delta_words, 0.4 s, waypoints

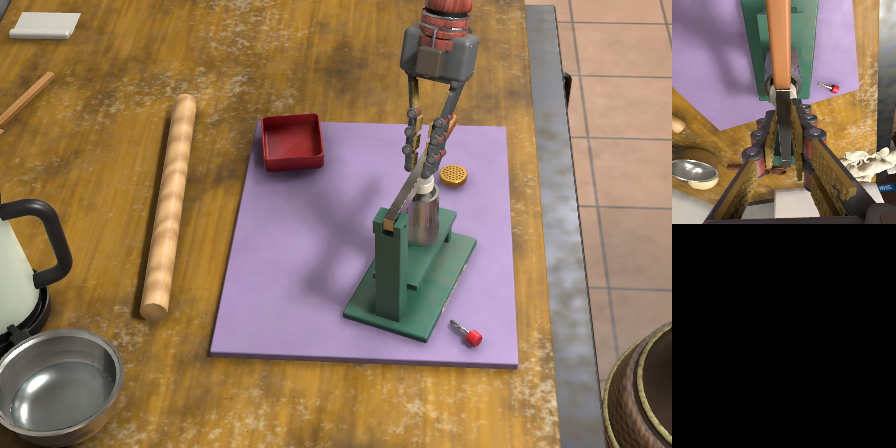R 88 996 1177, -16 92 -36, 91 0 -40, 14. Camera 1224, -2 69 73, 100 3 0

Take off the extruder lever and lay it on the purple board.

R left 15 up 29 away 15 cw 3 close 8
